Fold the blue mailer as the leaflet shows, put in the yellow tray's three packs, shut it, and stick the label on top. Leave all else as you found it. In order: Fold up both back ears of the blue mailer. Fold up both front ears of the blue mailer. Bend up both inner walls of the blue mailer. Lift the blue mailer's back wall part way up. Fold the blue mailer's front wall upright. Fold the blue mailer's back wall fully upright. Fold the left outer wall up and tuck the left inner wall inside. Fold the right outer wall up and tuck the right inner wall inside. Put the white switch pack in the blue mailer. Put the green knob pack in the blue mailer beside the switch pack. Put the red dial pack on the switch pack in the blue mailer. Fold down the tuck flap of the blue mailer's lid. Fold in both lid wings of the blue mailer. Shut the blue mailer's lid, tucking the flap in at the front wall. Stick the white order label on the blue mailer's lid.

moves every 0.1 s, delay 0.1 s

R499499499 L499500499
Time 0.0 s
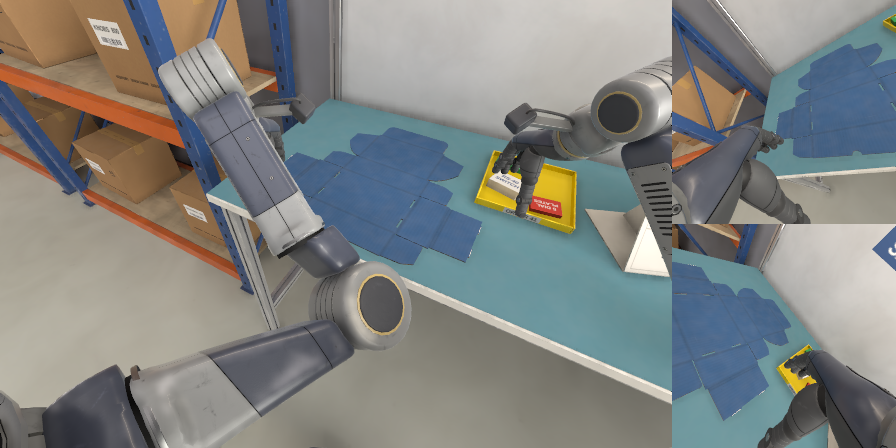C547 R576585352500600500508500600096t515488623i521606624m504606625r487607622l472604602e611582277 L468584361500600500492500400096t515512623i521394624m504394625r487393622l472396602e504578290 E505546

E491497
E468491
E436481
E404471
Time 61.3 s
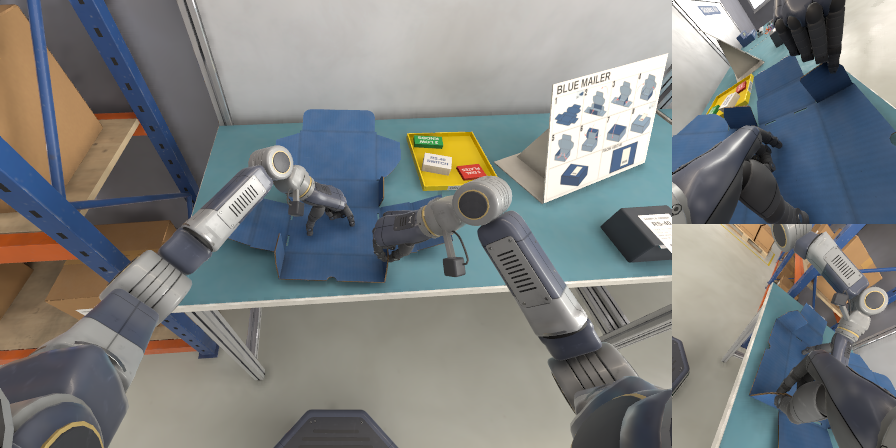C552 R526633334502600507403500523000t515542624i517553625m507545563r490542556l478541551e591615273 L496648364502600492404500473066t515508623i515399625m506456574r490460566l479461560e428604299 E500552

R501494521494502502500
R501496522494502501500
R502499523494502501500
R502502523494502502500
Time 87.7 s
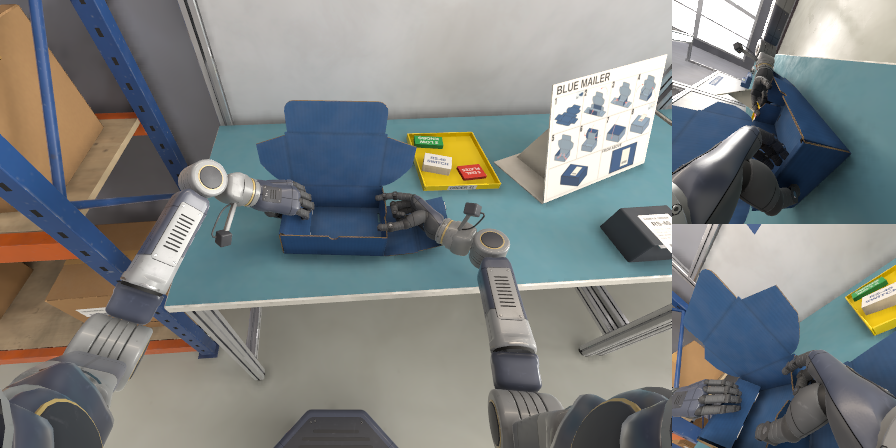C552 R526634363402520503503500600054t524499625i520593626m507543573r490540565l478539558e568630258 L472639366512587548401511505038t516479624i521426625m504427624r488428622l473426609e416618277 E500552

L500507504511501499500t500495499i500501500
L499507504508501500500t501486498i500507500m500502500
L499506503505500501500t502475494i500513498m500505499
L499505502503498503500t503469490i499517496m500508498
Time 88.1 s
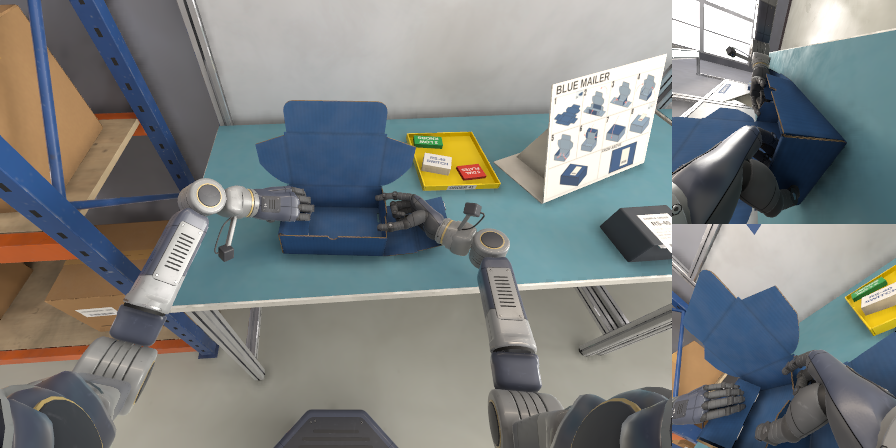C552 R526634363402520503503500600054t524499625i520593626m507543573r490540565l478539558e568630258 L472641368513579559401511507036t515477623i521425625m504427624r488428622l473426609e417621272 E500552

L500504501501497504500t503472490i499516496
L501503500500497504500t504472489i499516496m501508498r500505500l500505500e497499500
L501502500500497504500t504475491i500514497m501507500r500506500l500506500
L500501500499498503500i500517496m500507500r500506500l500506500
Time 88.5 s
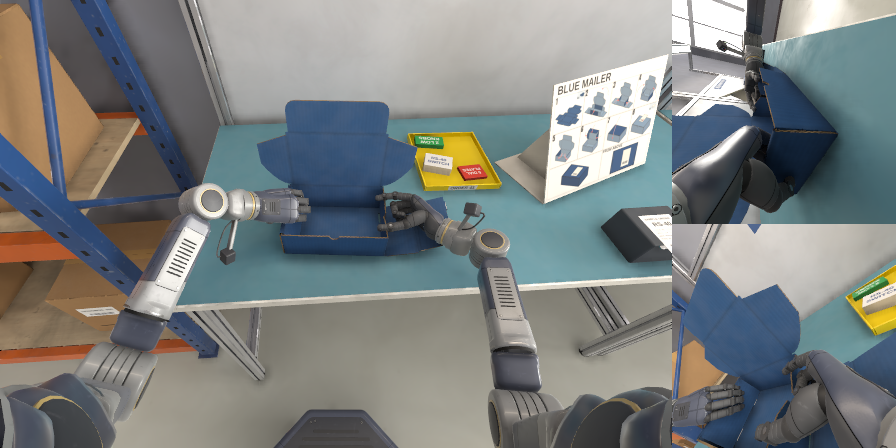C552 R526633363402520503503500600054t524499625i520592626m507543573r490540565l478539558e569630258 L470642368505578562400505503018t515467622i520433624m504435623r488430622l472429609e417621271 E500552

L499501500499500500500t504474490i500518495m500507499r500505500l500505500
L498501501500502497500t504472488i500520494m500509497r500505500l500505500
L497501501500504495500t505471487m500509497
L498500501499505494500m500509497
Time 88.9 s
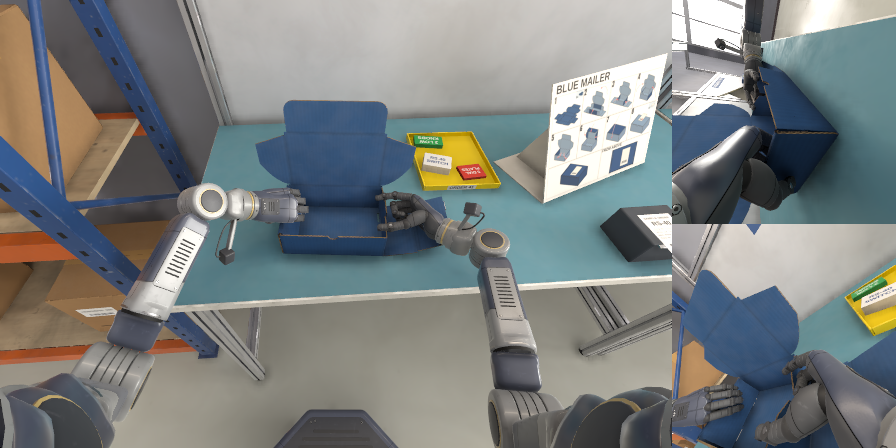C552 R526633363402520503503500600054t524499625i520592626m507543573r490540565l478539558e568630258 L469641368508578562400507504016t516466622i521434624m504436624r488437622l472435609e416621271 E500552

L498499501499505494500
L498498500500504495500t504473488i498520493m500510496r500506498l500501500
L499497500500504495500
L499498500500504495500
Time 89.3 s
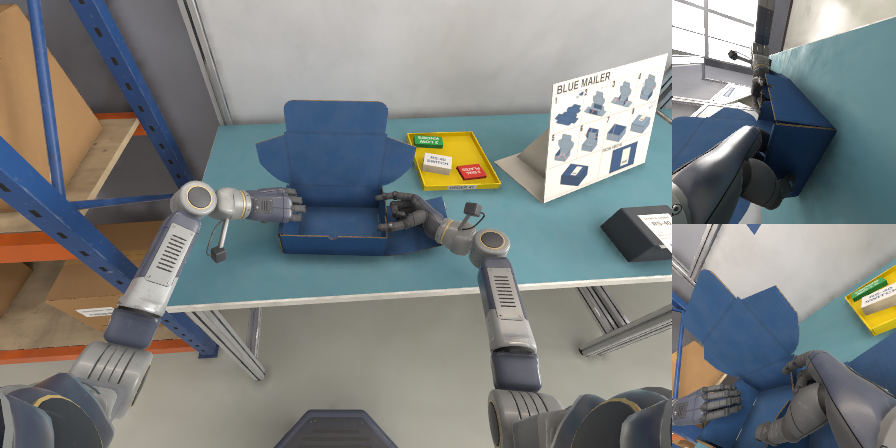C552 R526633363402520503503500600054t524499625i520592626m507543573r490540565l478539558e568630258 L469641368519578560402515511015t516465622i521434625m504436624r487438622l472437609e416620272 E500552

L499498500500502496500
L500498500500501498500
Lt504474489i500517494m501510496r501506498l500501500
L501500500500500499500m501510496l500503499
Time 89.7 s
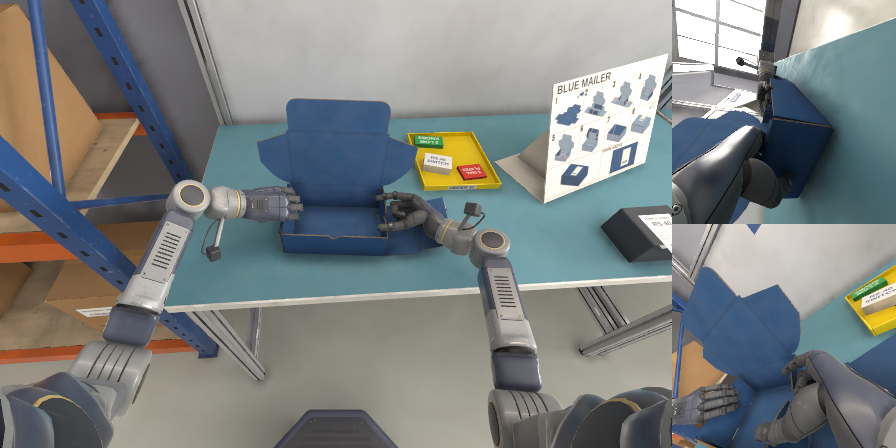C552 R526633363402520503503500600054t524499625i520592626m507543573r490540565l478539558e568630258 L468640368524577560403519514008t516462622i520440624m503439623r487439622l472437609e416620272 E500552

Li500513495r501506498
Lt504475489i500512496m501508497
hold
hold
Lm500508496
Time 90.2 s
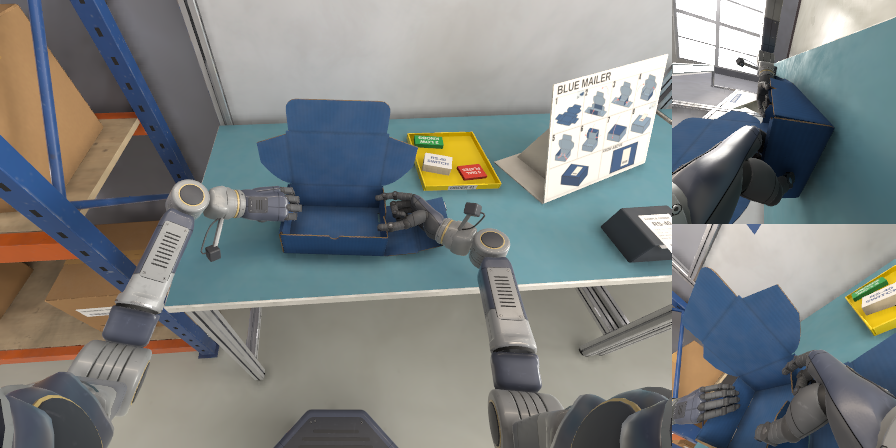C552 R526633363402520503503500600054t524499625i520592626m507543573r490540565l478539558e568630258 L468640368524577559403519514005t517462622i521442624m504442623r487441621l472438609e416620272 E500552

hold
Lt502481492i500507497m500507497r500504498
L502499500t501487495i500504498m500505497r500504499
L502500500t501491497i500502499m500504498r500503499
L502502500500499500500t501493498i500501500l500502500
L502505500500498502500t501495498i499500500m500503498l500501500
L503507500500497503500t500495499i500499500m500502499
L503509500500497503500t500496499m500501499r500501500
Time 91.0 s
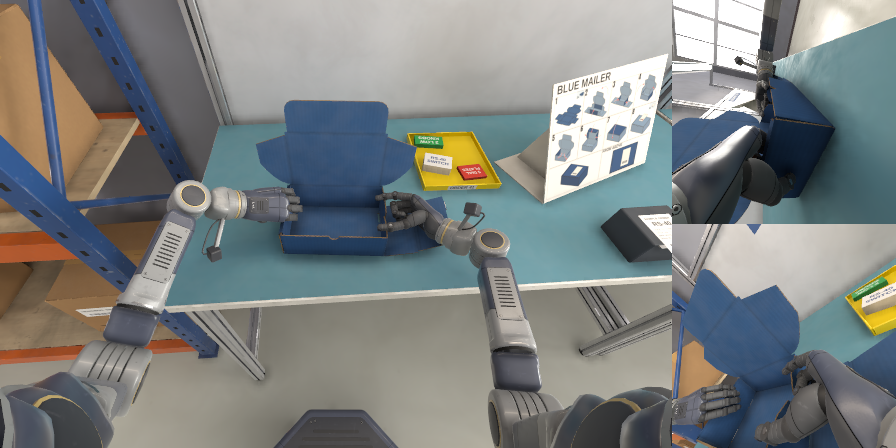C552 R526633363402520503503500600054t524499625i520592626m507543573r490540565l478539558e568630258 L468641368521577560402517513007t517463623i521442624m504442623r487441621l472438609e416621272 E500552

L503511500500497504500t501496499m500501500
L502511500500497503500i500501500
L502510500
L502510500
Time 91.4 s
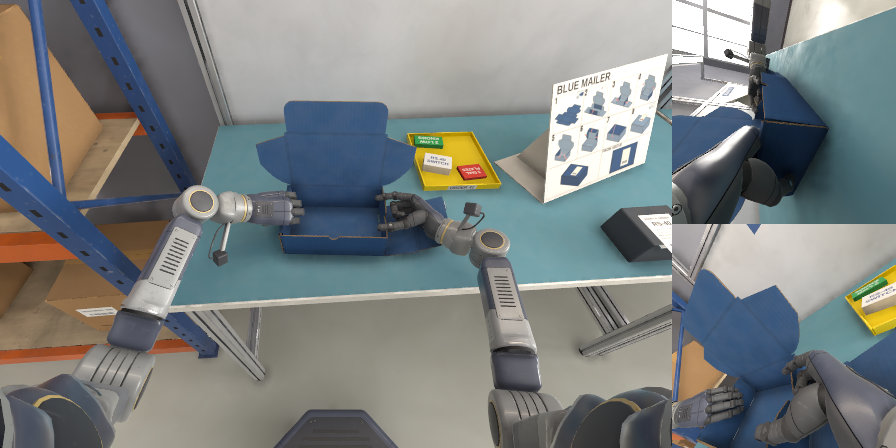C552 R526634363402520503503500600053t524499625i520592626m507543573r490540565l478539558e568630258 L468644368516578561401513509007t515464623i521442624m504442623r487441622l472439609e417622270 E500552

L502512500
L501515500t502495499
L501516500t501494498i500499500m500499501
L501517500
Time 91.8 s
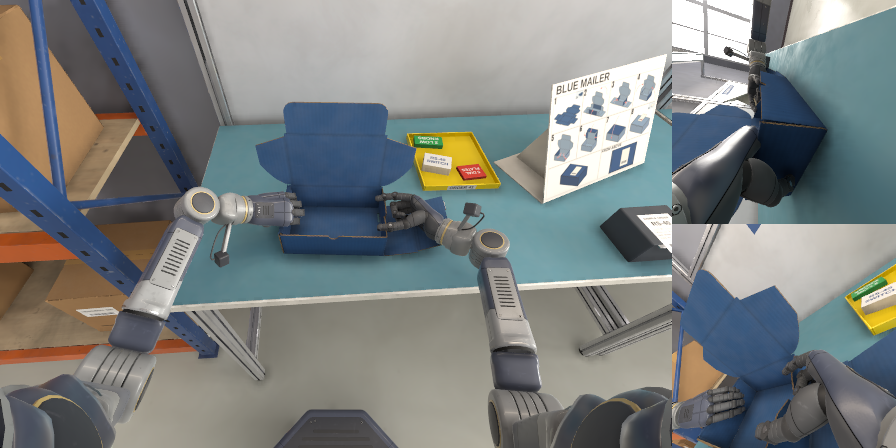C552 R526634363402520503503500600053t524500625i520592626m507543573r490540565l478539558e568630259 L468645368515578560401513508008t515465623i521442624m504442623r487442621l472439609e417622271 E500552

L501517501
L500517501t502494499
hold
Lt502495499i500499500m500499500r500499500l500499500
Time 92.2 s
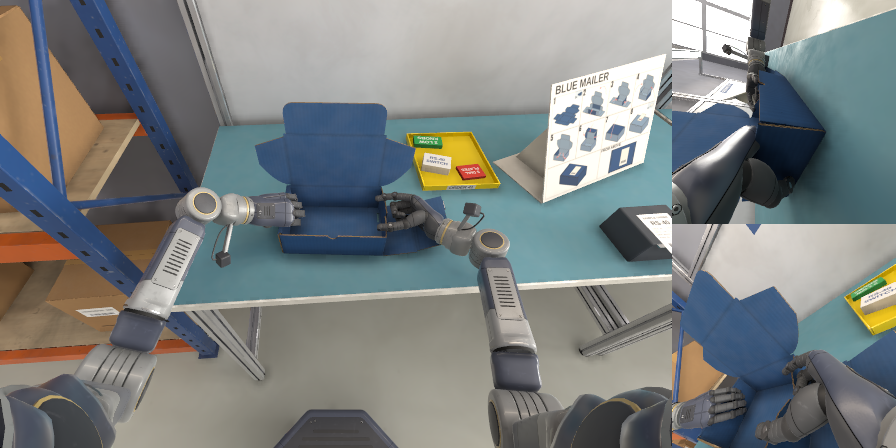C552 R526634363402520503503500600052t524501625i520592626m507543573r490540565l478539558e568630259 L468646368514579559401513507010t513466624i521441624m504441624r487442621l472439609e417622272 E500552

Lt502501500i500494501m500494501r500494500l500494501
Lt502509500i500490501m500489501r500490500l500490500
Lt502511501i500489502m500489501r500488500l500490500
Lt501510501i500493501l500493500
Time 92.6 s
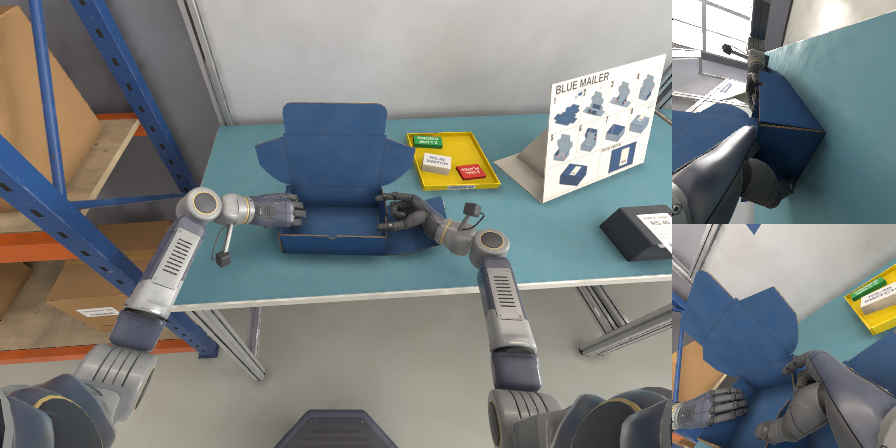C552 R526634363402520503503500600052t524501625i520592626m507543573r490540565l478539558e568630259 L469646368515580559401513507023t515471624i521434625m504433625r487435621l472431609e417622272 E500552

Lt500505500
L499515502504501501500t500501500l500499500
hold
hold
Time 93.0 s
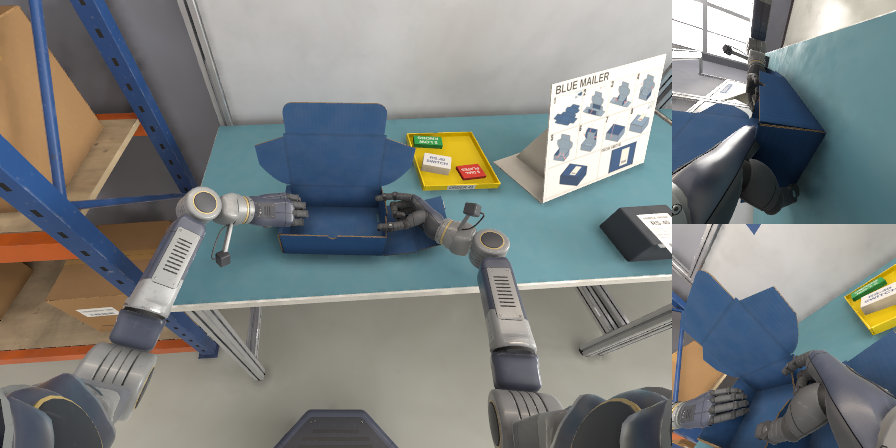C552 R526634363402520503503500600052t524501625i520592626m507543573r490540565l478539558e568630259 L469646368515580558401513507034t515478625i521429626m504429625r487428621l472426609e417621272 E500552

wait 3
L498513502
L498510502
L499505502
L499497501
L499488501502500501500
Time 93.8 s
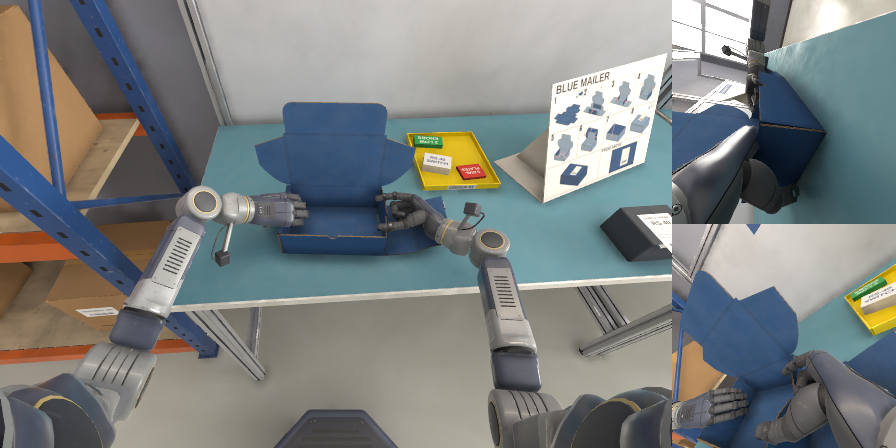C552 R526633363402520503503500600053t524500625i520591627m507543573r490540565l478539558e568630258 L469645368515579559401512508034t515478625i521429626m504429625r487428621l472426609e417621271 E500552

L499480500499499502500e492492506
L500476498495498504500
L501476496490497506500
L502477495487496506500t500501500i500499500m500499500r500499500l500499500
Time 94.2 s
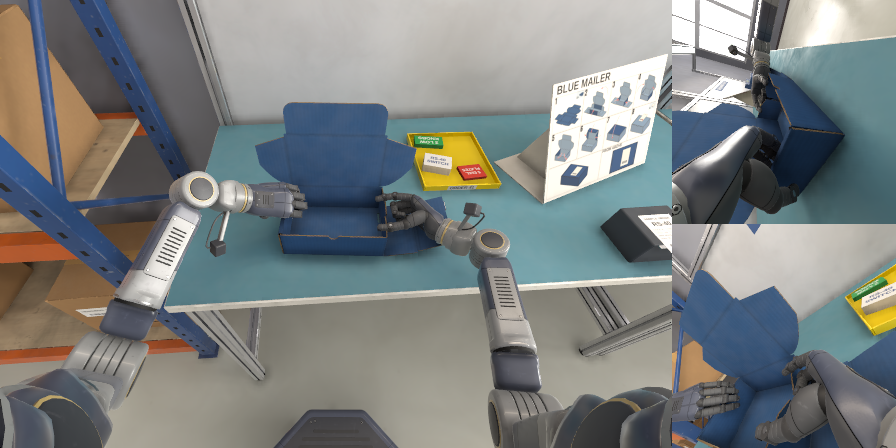C552 R526634363402520503503500600052t524500625i520591627m507543573r490540565l478539558e568630258 L468636366508585552400507504034t515478625i521429626m504429625r487428621l472426609e413616277 E500552

L501478496486496506500
L499481497486497505500
L498484497485499502500
L498486497483500501500
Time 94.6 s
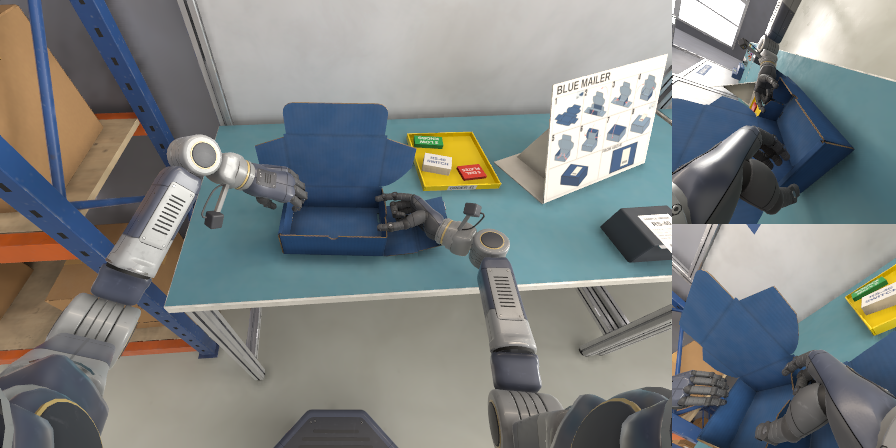C552 R526634363402520503503500600052t524500625i520591627m507543573r490540565l478539558e568630258 L468627364500595532400501499036t515478625i521428626m504428625r487427621l473426609e411607287 E500552

L498488497483500500500
L498489498484500500500
L498489498485500500500
L499491498488500500500
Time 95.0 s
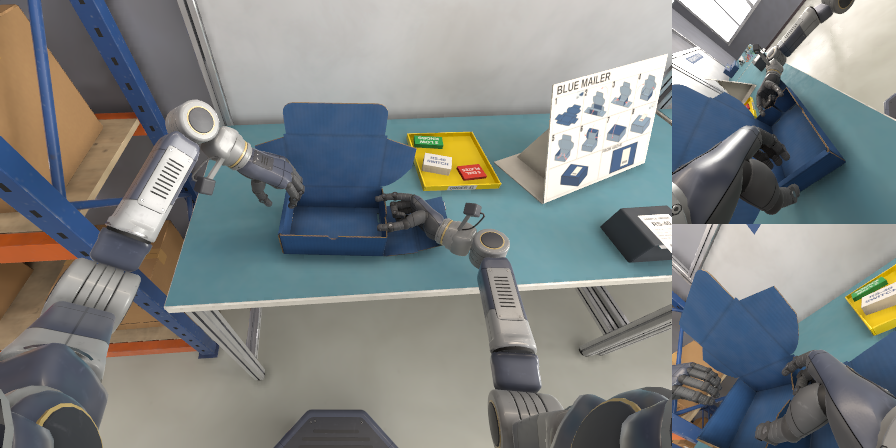C552 R526634363402520503503500600052t524500625i520591627m507543573r490540565l478539558e568630258 L467622361500600508400500499036t515478625i521428626m504428625r487427621l473426609e412598296 E500552

L500494499492500500500
L500497499495500500500
hold
hold
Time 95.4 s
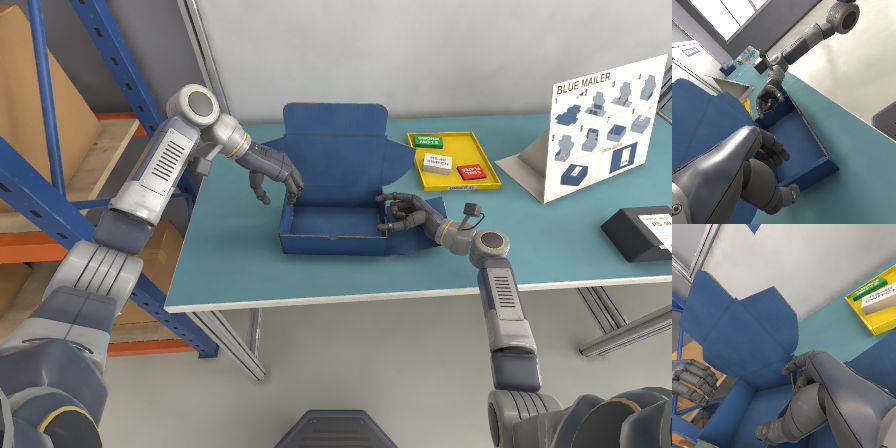C552 R526634363402520503503500600052t524500625i520591627m507543573r490540565l478539558e568630258 L467620361500600499400500499036t515478625i521428626m504428625r487427621l473426609e414596299 E500552

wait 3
L499501501
hold
L500501500
hold
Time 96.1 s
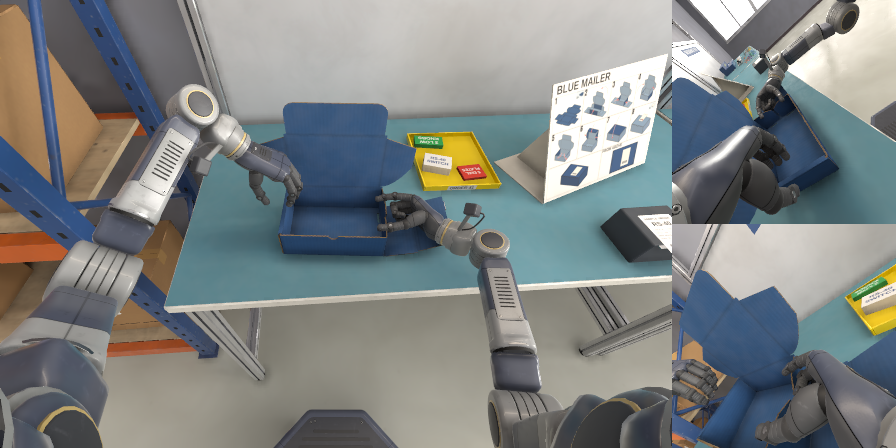C552 R526634363402520503503500600052t524500625i520591627m507543573r490540565l478539558e568630258 L466621361500600500400500499036t515478625i521428626m504428625r487427621l473426609e413596299 E500552

hold
R501505500 L507501500499499500500
R503499500 L514502501
R506490500499499498500 L525503501498498500500e509497507
R510481499500498496500 L533506500496496500500
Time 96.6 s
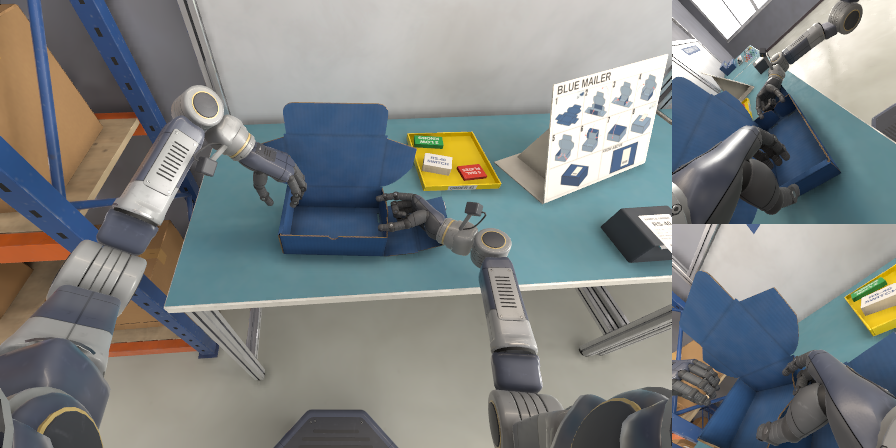C552 R527632362402521503503501600053t519500625i517592626m507543573r490540565l478539558e569630257 L470621361500600498400500498036t515478625i521428626m504428625r487427621l473426609e416595300 E500552

R515477498501497493500e516494508 L532514499496497500500
R517479496501496489500t500499500i500502500m500500502r500500501l501500501 L527523497498498500500
R519482495502495486500 L519530498
R519483495502494484500 L511534499500499500500
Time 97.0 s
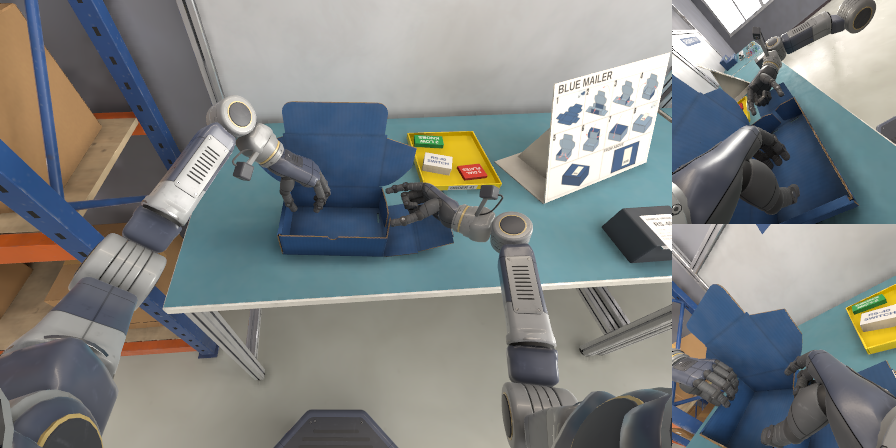C552 R533624361406534498498500600056t515498625i515596626m507543574r490540565l479539559e576627261 L483629360500600493400500494036t515478625i521428626m504428625r487427621l473426609e422598300 E500552

R519485495502494483500 L505532499
R519485495502495483500 L503526498
R518485495502495484500 L501521498
R518485494502494484500 L500518499
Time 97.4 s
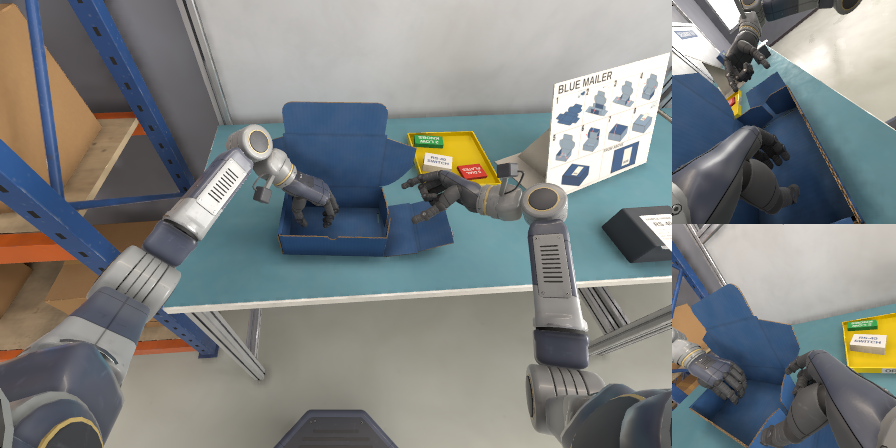C552 R543618359418557492489498599057t515498625i515596626m507543575r490540566l479539559e584621266 L486642360500600493400500493036t515478625i521428626m504428625r487427621l473426609e425603298 E500552

R518485494503494483500 L499516499
R518485495503494484500 L499514499
R517486495502494485500e521480511 L499510499
R515487495502495485500 L498511499
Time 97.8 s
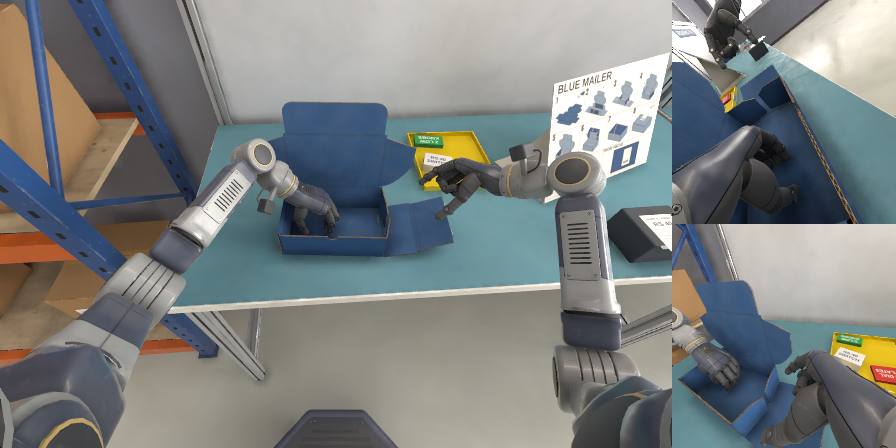C552 R552613357436576488480498598057t515498625i515596626m507543575r490540566l479539559e593614271 L486648361501600494400500493036t515479624i521428626m504429625r487427621l473426609e425604298 E500552

R511491498501497489500
R506495500500498494500 L498511499
R502498500500498497500 Lt499500500
Lm499498502
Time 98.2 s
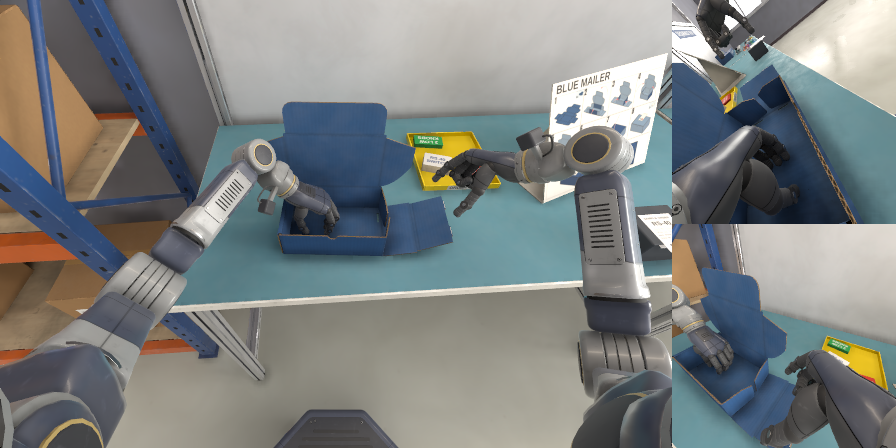C552 R557609356448584487475500597057t515498625i515596626m507543575r490540566l479539559e597610274 L486648361501600494400500493036t515479624i521428626m504429624r487427621l473426609e426604298 E500552

hold
Li500499500m499497502
Lt499499500
hold
R499500502 Lm499496502
hold
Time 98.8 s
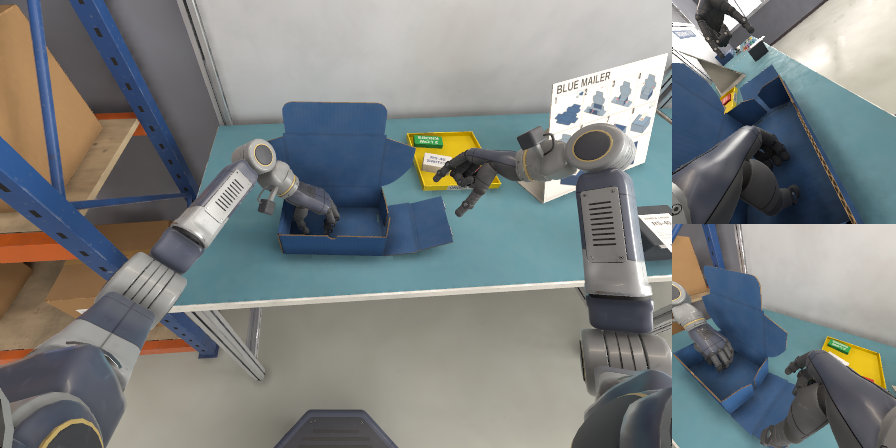C552 R557609356448584487475500597057t515498625i515596626m507543575r490540566l479539559e597609274 L486648361501600494400500494036t515479624i521428625m504429624r487427621l473426609e426604298 E500552

hold
R499500501 Lt499499501m499495503
hold
Lt499498501
Rt500499500
Rt500497500i502503500m499501511r499500503l500500501 Lt499499500
Rt500494499i504506499m498512532r499501525l501498514 Lm500494503
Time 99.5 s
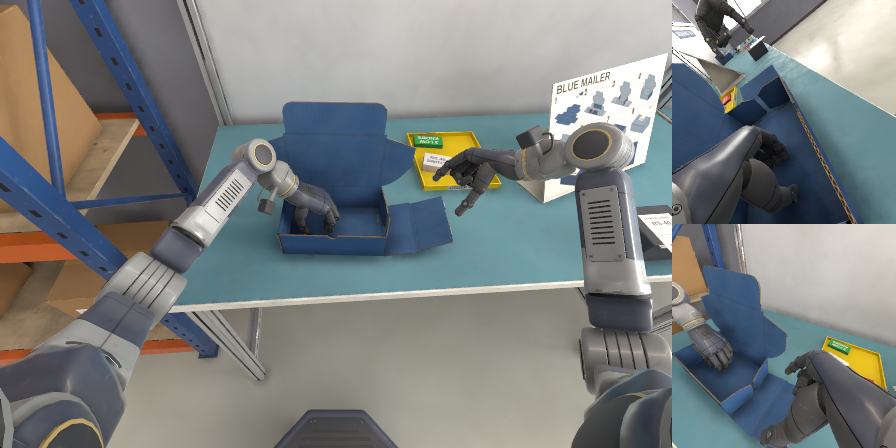C552 R557609357448584487475500597059t515497625i516597626m506543577r490540566l479539560e597609274 L486647361500600494400500494036t515478625i521427625m504429625r487427621l473426609e426604299 E500552

Rt500492499i505508499m497541547r496527551l499509538
Rt500493499i504507499m498554538r496552551l495541546
Rm500544517r498563528l491561529
Rm500523502r501535507l494551506 Lm499493503
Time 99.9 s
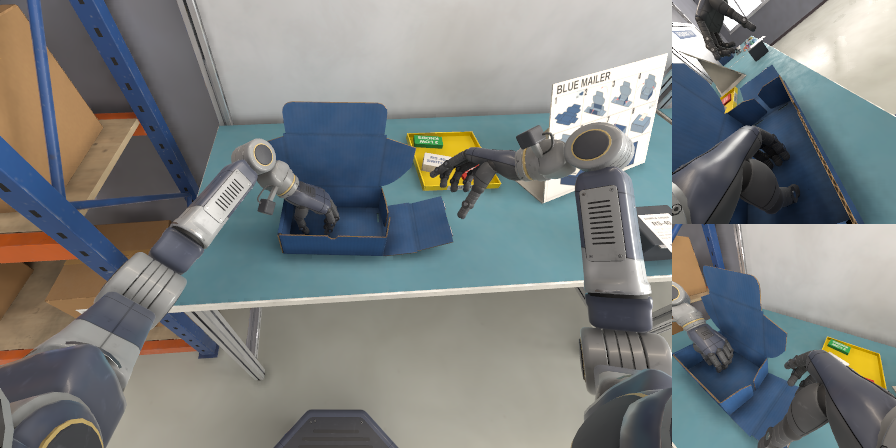C552 R557609357448584487475500597096t515489623i521606624m504594626r486587624l474575610e597609274 L486647361501600494400500493036t516479625i521427625m504429625r487427621l473426609e426604298 E500552

Rm500513499r501517498l499525494
Rr500508498l500511494 Lt498499499
Rt500502501i500498501m500500499r500504498l500504498
R502502500t500513501i500487501m500489500r500492499l499492504
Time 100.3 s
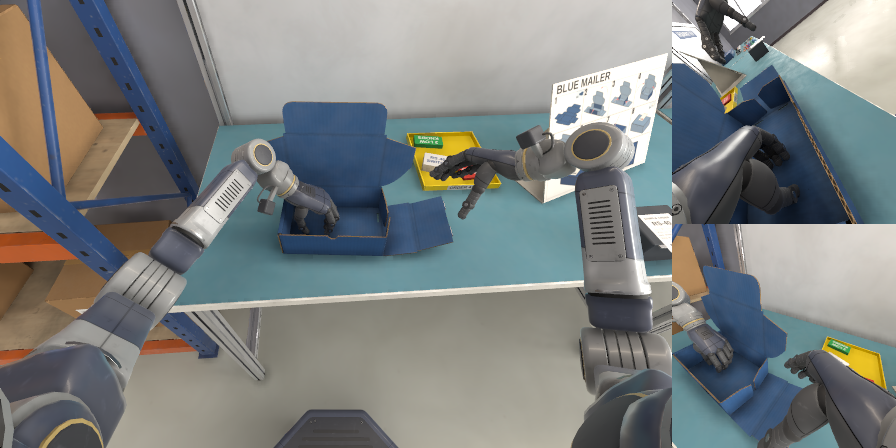C552 R557609357448584487475500597096t515488623i521606624m504605625r487605622l473600605e597609274 L486648361501600494400501494036t515479624i521427625m504429625r487427621l473426609e426604298 E500552

R507506501500500499500t500515501i500484501m500488500r500488500l500489505 Lm499492503
R515513501501499498500t500512500i500488500m500487500r500488500
R524520502501498497500t500510500i500490500m500488500r500488500
R529525502501497497500t500505500i500497500m500498500r500492500l500498500 Lt498499500m499492503
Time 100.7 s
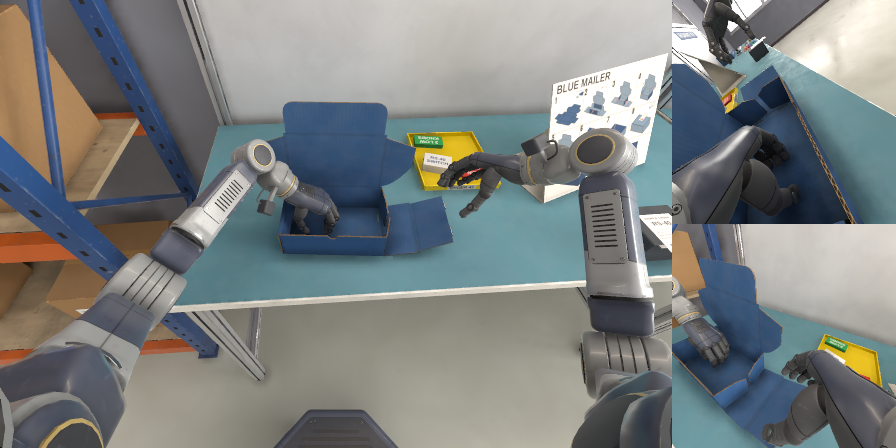C552 R563615357451586487473500596069t515505624i521588625m504589625r487590621l473589609e597610272 L486648361501600494400501494036t515479624i521427625m504428625r487427621l473426609e426604298 E500552

R532528502501497497500t500518499i500490500m500496500r500495500l500498500
R526528501501497497500t500503500i500499500m500499500r500498500
R517527500500498497500t500515499i500491500m500492500l499501499 Lm499491504
R506526499500499498500t500494500i500502500m500498500l499503499 Lt498499501
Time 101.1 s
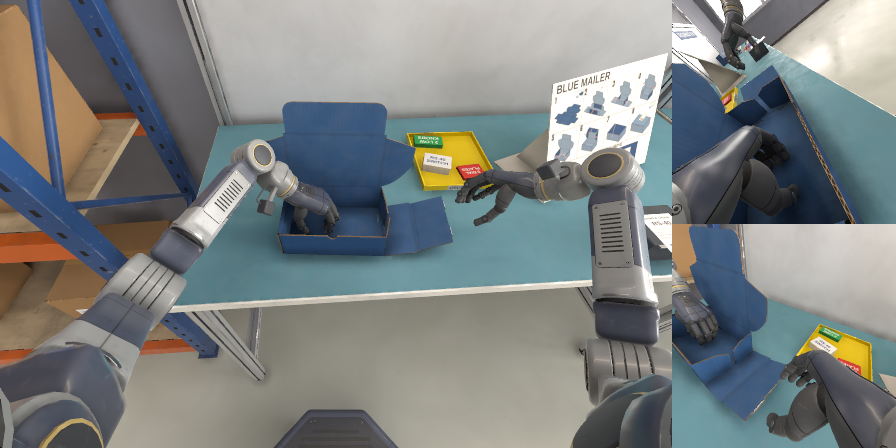C552 R575627357455588485469500595053t515516624i521582626m504585625r487585621l474583611e597611270 L486648361501600494400501493036t515479624i521427625m504428625r487427621l473426609e425604298 E500552

R496524498m500499500e495508492
R491522498e494508492
R490521498
R492517498
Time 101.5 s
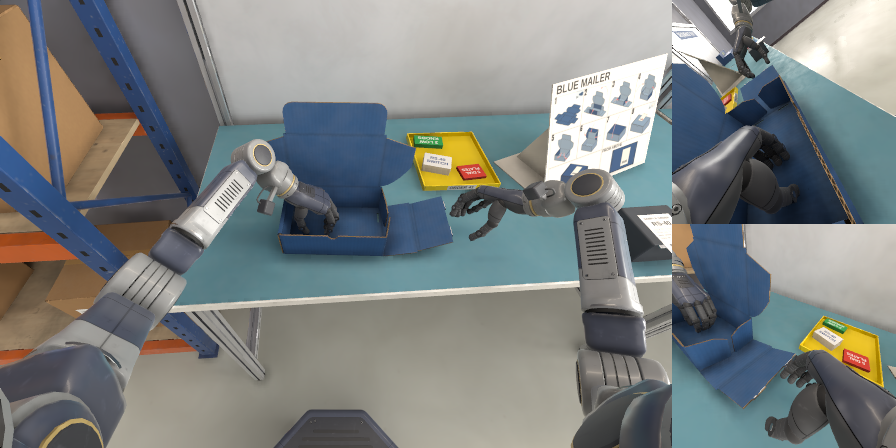C552 R573638356455588485469500595059t515510624i521584626m504584625r487585621l473583611e594615267 L486648361501600494400501493035t515478625i521427625m504428625r487427621l473426609e426604298 E500552

R495511499 Lm499491503
R496503499500499499500 Lm499490503
R495495500501498499500 Lt497500500
R491486500503495499500
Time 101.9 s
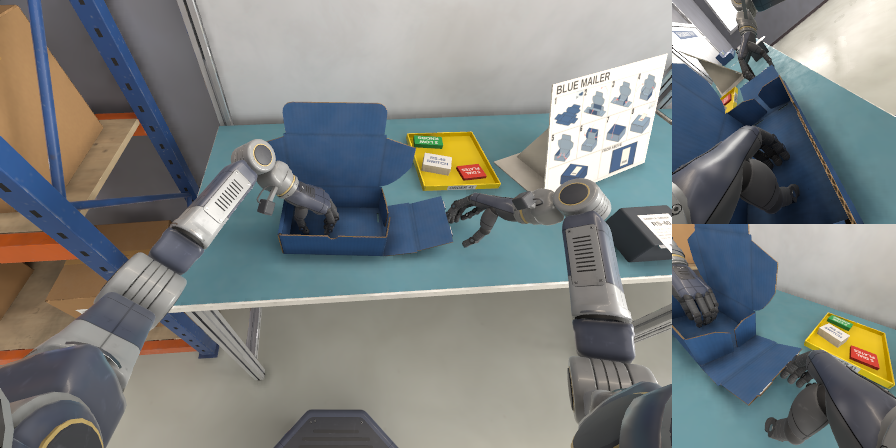C552 R571639356456589486467499595059t515510624i521584626m504584625r487585621l473583611e593616266 L486648361501600494400501493035t515478625i521427625m504428625r487427621l473426609e426604299 E500552

R486479500505492498500
R482477500507489498500 Lt497500499
R478477500508487498500
R475479501509486498500i501500500
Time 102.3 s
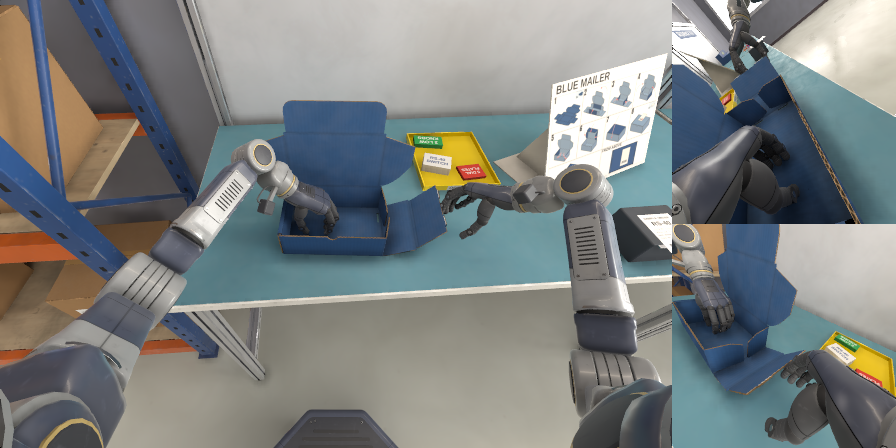C552 R564630356461591488453491588059t515510624i520584625m504584625r487585621l473583611e594615269 L486648361501600494400501493036t515479624i521427625m504428625r487427621l473426609e425604298 E500552

R474481502509485499500
R475486501509485499500i501500500e501495509 Lm499489504
R476490501509485500500
R477493502509484500500
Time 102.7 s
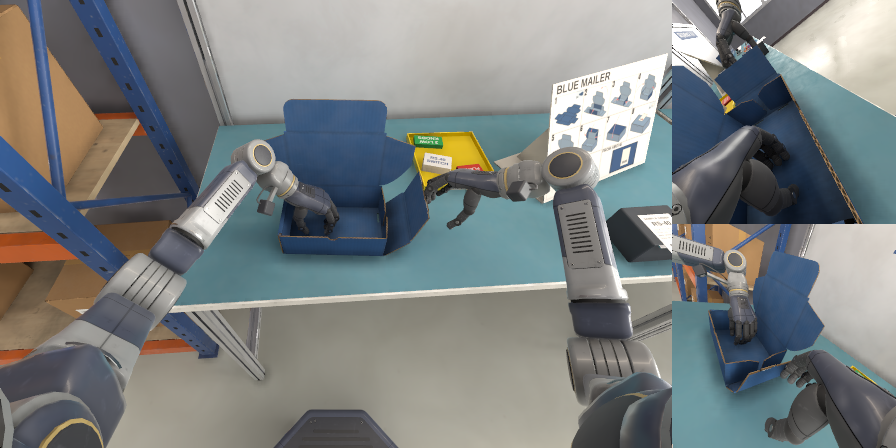C552 R553623356465593493434480573059t515510624i521584625m504584625r487585621l473583611e593613273 L486648361501600494400501493036t515479624i521427625m504428625r487427621l473426609e425604298 E500552

R477495503509484500500
R475498503509485501500 Lt497500501
R473500503508485501500
R473502503508484501500
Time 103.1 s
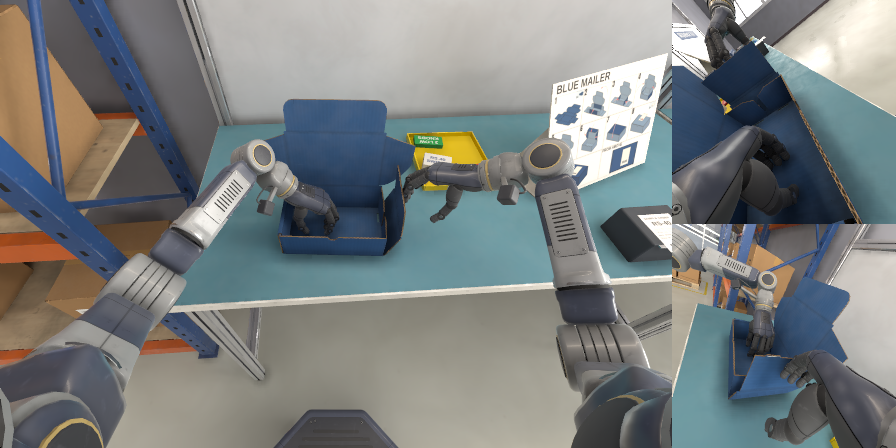C552 R542621357465594497419471551059t515510624i521583625m504584625r487585621l473583611e591611279 L486648361501600494400501493036t515478624i521427625m504428625r487427621l473426609e425604298 E500552

R474504504509484501500 Lm499489504
R477505503508484501500
R479506503508484501500 Lt497501500
R480508503508485500500 Lt497502500
